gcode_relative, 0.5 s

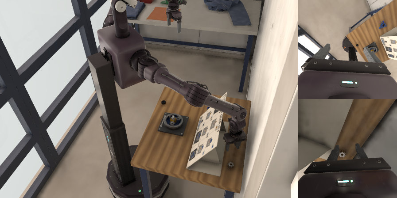R 386 -591 79, 0 0 -100, 96 -29 0, 52. L 485 161 481, 0 0 -100, 0 -100 0, 110. Base. Camera -434 -1274 1428, 31 66 -68, 87 -49 -7

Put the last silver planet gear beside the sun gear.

T1 G91 G1 X-54.9 Y-49.8 Z-29.1
